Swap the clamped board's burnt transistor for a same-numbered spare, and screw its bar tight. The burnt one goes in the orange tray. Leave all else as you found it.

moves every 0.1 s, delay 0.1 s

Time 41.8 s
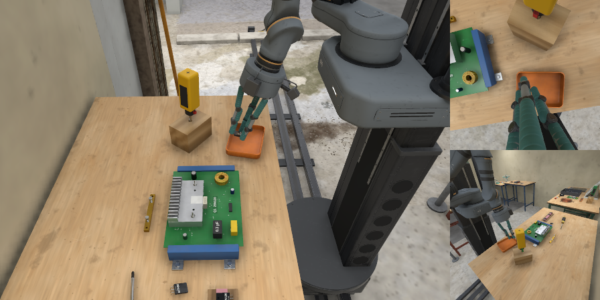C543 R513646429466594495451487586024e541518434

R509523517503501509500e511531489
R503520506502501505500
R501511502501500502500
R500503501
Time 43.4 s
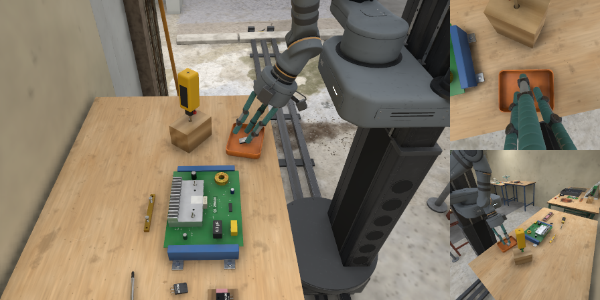C543 R516650433457590498455481587036e545524432

R498486492489518492500
R495486485487523490500
R493485478487524490500
R491485472487523491500
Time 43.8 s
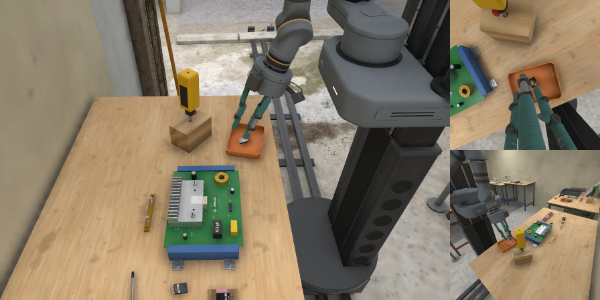C543 R514643427469595493484502599036e545515439

R488485466488523492500
R487485461488523492500
R485486457488523492500
R485487456490522493500
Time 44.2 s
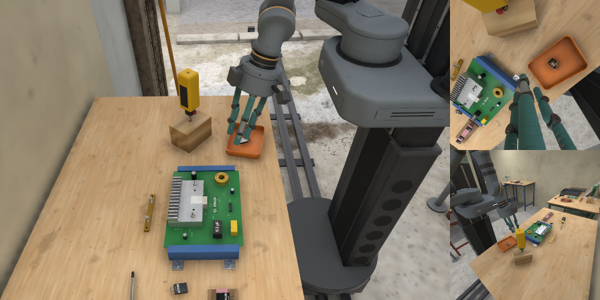C543 R508637410477596485521520596036e539511436

R485488455491521494500
R485490455492520494500
R485490456493520494500
R485491456494519494500
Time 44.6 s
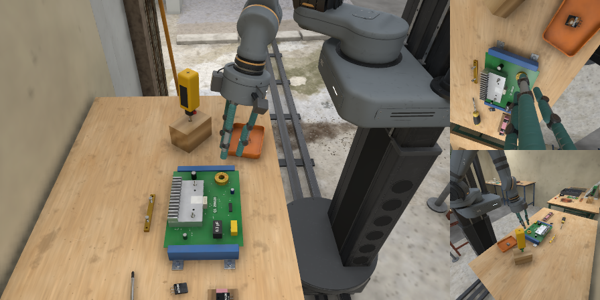C543 R502632391482596480553527581036e530507424

R485493457494519494500
R486495462496517496500
R487496467497515497500
R488496470497514497500
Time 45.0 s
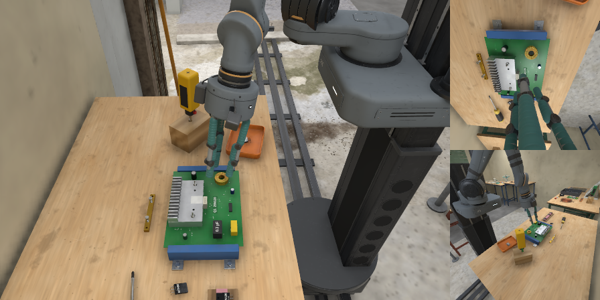C543 R496630374484596478574526562036e524505408

R490497474498513497500
R491498478498511498500
R492499479498510498500
R492499481499510498500
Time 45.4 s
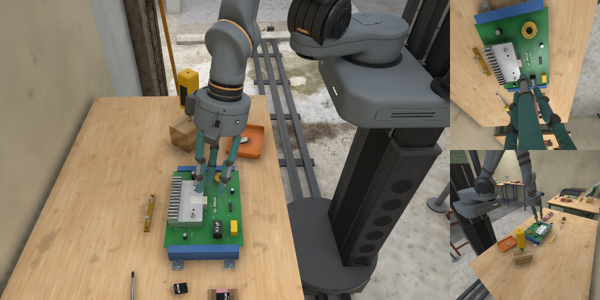C543 R493629363485596478585524547036e522505396

R492499478499511498500
R490500473499515497500
R488501470499518495500
R487504467500521495500
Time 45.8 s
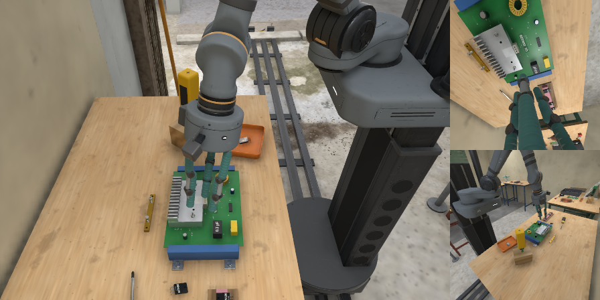C543 R489630352486597479594519527036e524508384

R486507463500525495500
R486510462499527495500
R487514465500528496500
R488517469500529496500
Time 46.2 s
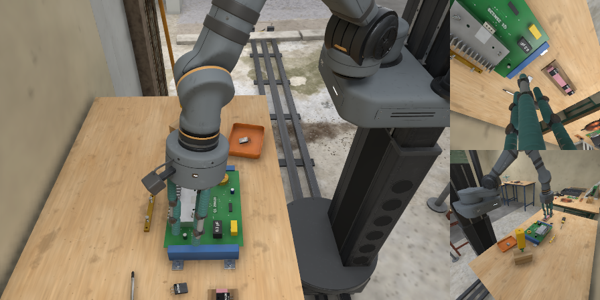C543 R483634336487598484599511489036e524518370

R490519473500529496500
R492522478501528497500
R494525483501528498500
R496526488501527498500
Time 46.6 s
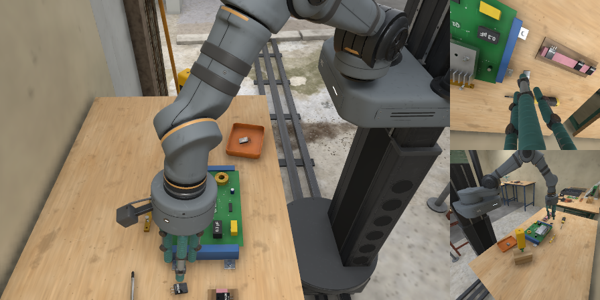C543 R479644326488599492585506448036e522532360

R497525493501524498500
R498519496501517499500
R499509499500508500500
R501501500
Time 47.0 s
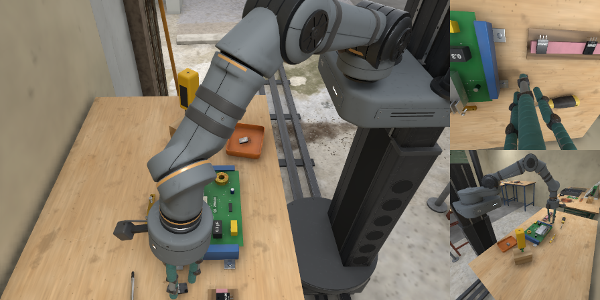C543 R478652324489599497569506428036e521541356

hold
hold
R500508499500499500500
R501515499501498500500
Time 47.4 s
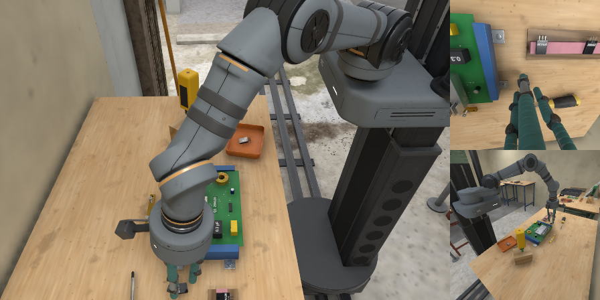C543 R479653324489599497569505428036e521541356

R501515500
R501510500500499501500
R500505500
hold
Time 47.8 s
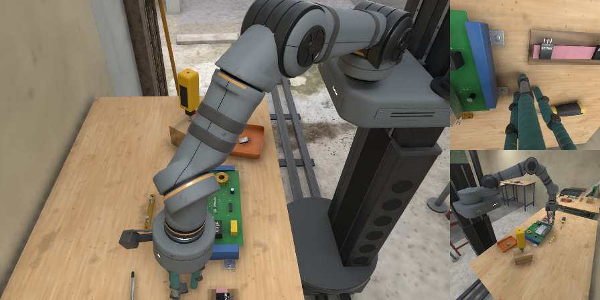C543 R479658324488599497571506430036e520544354

hold
R500500500500500500464
hold
hold
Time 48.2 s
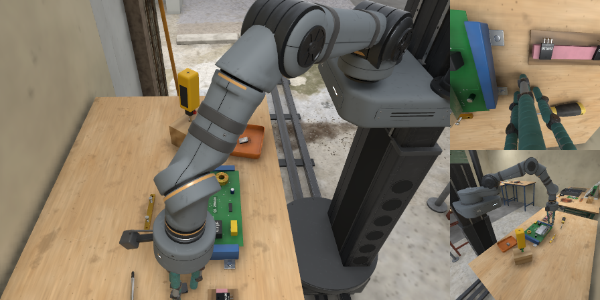C543 R479658324488599497571506430028e520544354

hold
hold
hold
R500495500500498499500
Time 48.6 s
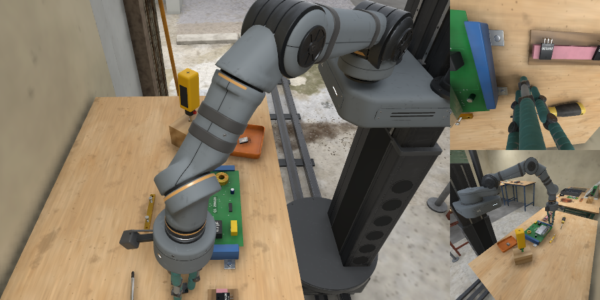C543 R479658324488599497571506430024e520544354

R500486500501494499500
R500479501502487499500
R501478502504479498500
R501481504505473496500
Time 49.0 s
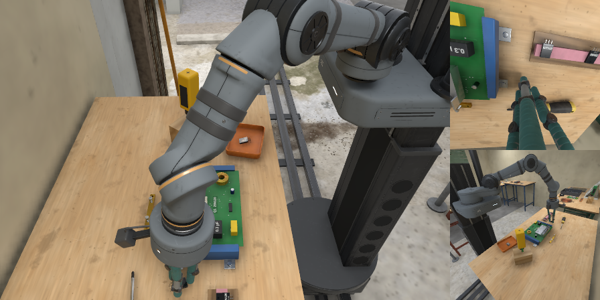C543 R479650324490600498583507445024e520539356

R501484508505472496500
R502488514505472496500
R503492519505471496500
R503495522505471497500
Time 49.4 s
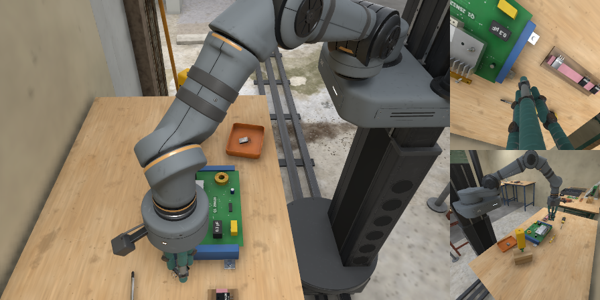C543 R480644330496600503599504486024e518535359

R503496523505471497500
R503496523506471496500
R504496523506471496500
R503496523505472497500
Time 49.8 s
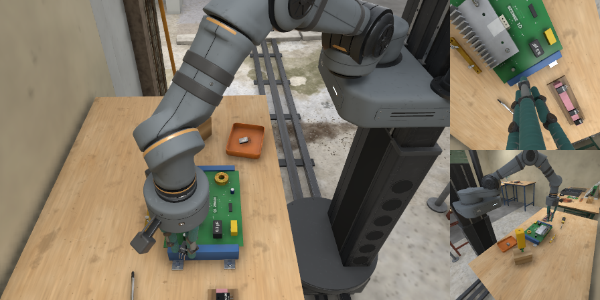C543 R481643340498600510595499531024e517531363

R503495523505472497500
R503495522505471497500
R503496521503471498500
R502496520502471499500
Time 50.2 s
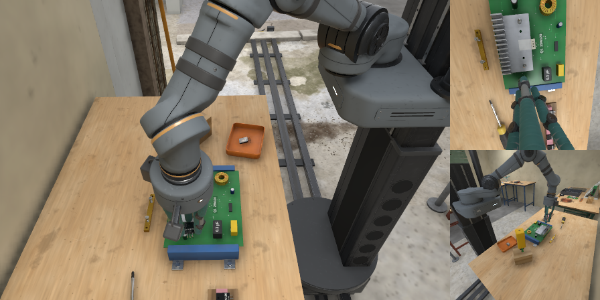C543 R483641349496599514572493569024e517526366

R502495520501471500500
R502495520500471500500
R502496520500471500500
R502496519501471499500
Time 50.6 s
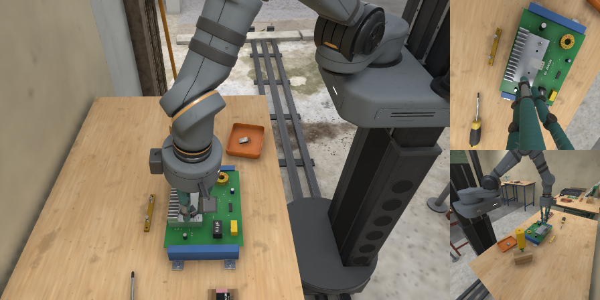C543 R483639358490599511535493593024e519519373

R502496519501472499500
R503496520500472500500
R503496520500471500500
R502499517501471499500
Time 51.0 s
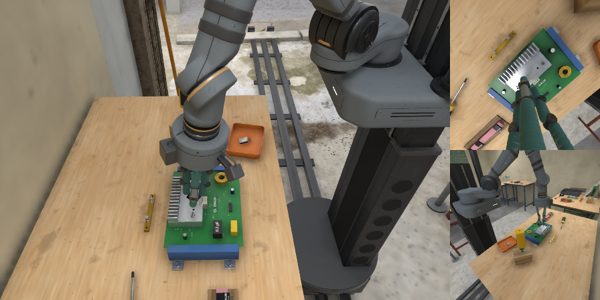C543 R485637367486599506491493599024e519513380

R501505512501471499500
R500511507500474500500
R500516503500480500500
R501515500500487500500
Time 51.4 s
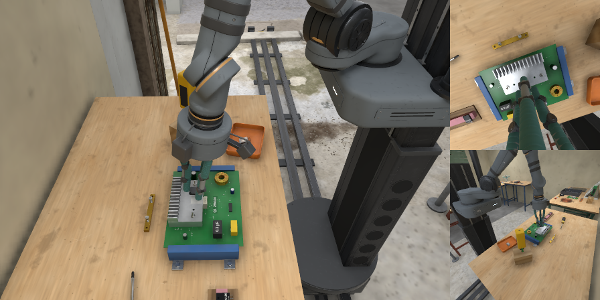C543 R485641371485599501454492588024e516514383

hold
R501501500500499500500
hold
hold
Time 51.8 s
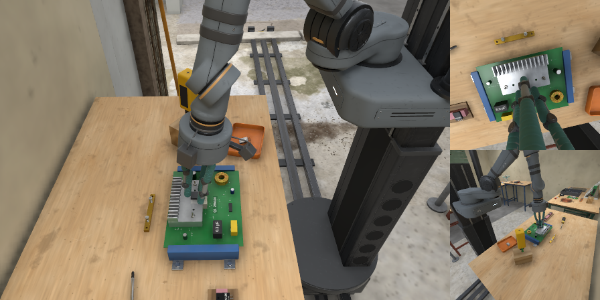C543 R485643371485599500449492586024e515515383

R500502500
R500504500
R500505500
R500504500
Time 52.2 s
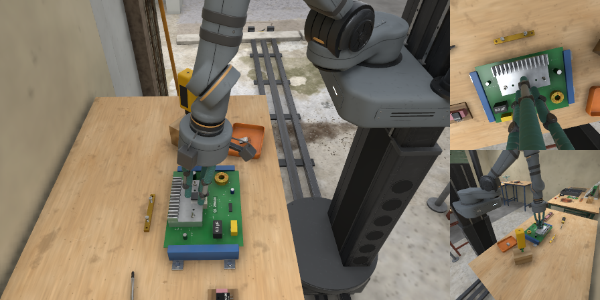C543 R485644370485599500449492586024e514516382

R500506500
R500508500
R500509500
R500510500
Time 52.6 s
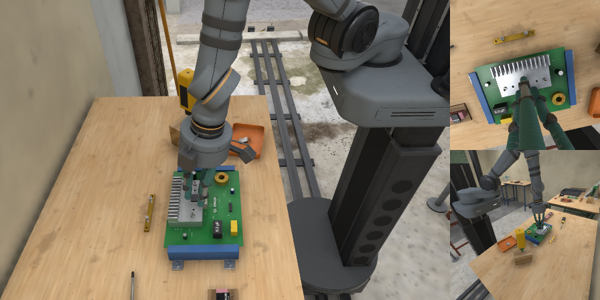C543 R485646370485599500449492586024e513518381

R500508500
hold
hold
R500505500
